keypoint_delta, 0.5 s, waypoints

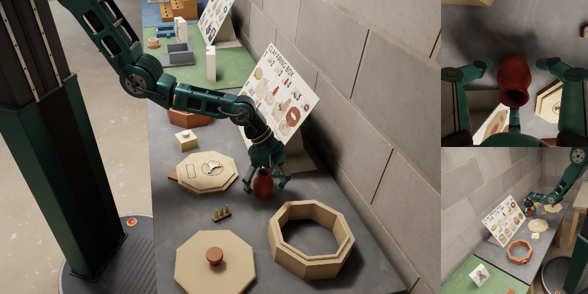R 117 683 691, 0 100 0, -93 0 37, 79, tips 0 -48 152, 42 24 152, -41 24 152. Base. Camera 725, -1 62 78, 100 1 0

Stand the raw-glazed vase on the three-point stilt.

R500500500490500504510500496t500507500i495497500m505497500 B500500500
